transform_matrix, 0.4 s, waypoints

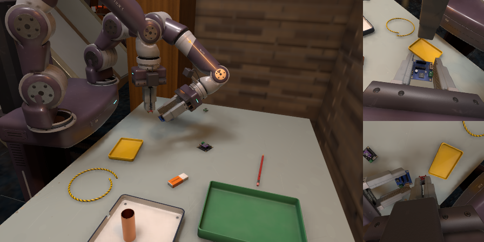R 324 -81 165, 0 -1 -100, -86 -50 1, 8. L 367 -51 126, -75 -44 -49, -51 86 0, 41. Base. Camera 498 -794 484, -9 89 -45, 99 12 4
right matrix: 0.504 -0.864 -0.002 0.324 -0.864 -0.504 -0.012 -0.081 0.009 0.007 -1.000 0.165; gripper: 0.008
left matrix: -0.425 -0.506 -0.750 0.367 -0.253 0.862 -0.439 -0.051 0.869 0.003 -0.494 0.126; gripper: 0.041
base: 0.000 0.000 0.000

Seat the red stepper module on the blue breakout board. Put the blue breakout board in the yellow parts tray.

right matrix: 0.505 -0.863 -0.006 0.333 -0.863 -0.505 -0.004 -0.076 0.000 0.007 -1.000 0.162; gripper: 0.000
left matrix: -0.424 -0.506 -0.751 0.367 -0.253 0.862 -0.439 -0.051 0.869 0.003 -0.494 0.126; gripper: 0.001
